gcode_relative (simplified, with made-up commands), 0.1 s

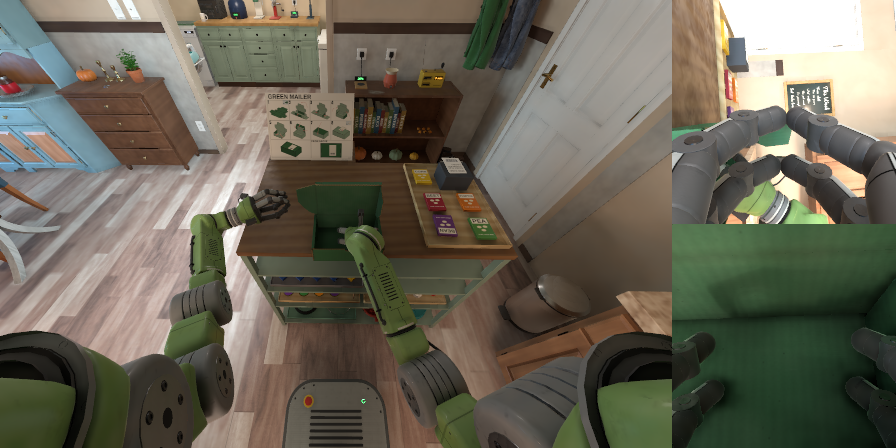R 600 -73 929, 68 -1 -73, -1 -100 0, 88, tips 18 -52 147, 18 52 146, -18 51 146, -18 -51 147. L 644 173 1058, 37 -92 11, -9 8 99, 0, tips 19 8 145, 18 -6 146, -18 -9 145, -18 6 146. Base. Head 0 50. Camera 107 2 1577, 64 0 -77, 0 -100 0

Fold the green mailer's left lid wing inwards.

T1 G91 G1 X0.0 Y0.0 Z0.0 A0.0 B0.0 C0.0 S87.7
T2 G91 G1 X0.0 Y0.0 Z0.0 A0.0 B0.0 C0.0 S2.9
T2 M100 (middle) 0.0 1.1 0.2
